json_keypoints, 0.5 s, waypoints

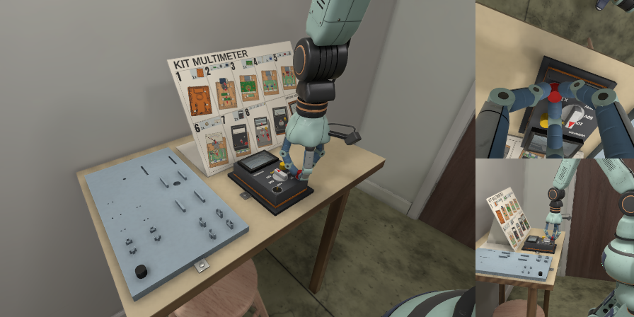R 377 -103 45, 0 0 -100, 3 100 0, 11, tips 0 -14 145, 12 6 145, -12 7 145. Camera 33 255 399, 73 -40 -55, -49 -87 -1
{"arm": {"points": [376.6, -103.1, 165.2, 376.4, -118.7, 45.2, 377.3, -87.6, 45.2], "thumb": [0.0, -13.6, 145.1], "index": [11.6, 6.4, 145.2], "middle": [-11.9, 7.0, 145.2]}}

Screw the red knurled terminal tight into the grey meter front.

{"arm": {"points": [376.9, -102.5, 166.0, 368.2, -107.8, 46.0, 385.7, -98.1, 46.0], "thumb": [0.0, -1.9, 139.6], "index": [-3.2, -1.5, 136.3], "middle": [2.9, -2.0, 136.3]}}
